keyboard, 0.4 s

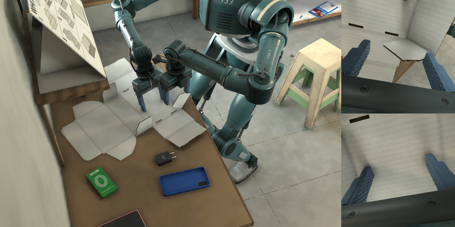R -97 1167 1127, 15 97 -19, -78 0 -63, 82. L -7 1100 1097, 1 100 1, 78 -1 63, 84. Base. Camera 1184, -2 74 68, 100 3 0

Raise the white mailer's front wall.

L> a24 s20 x1
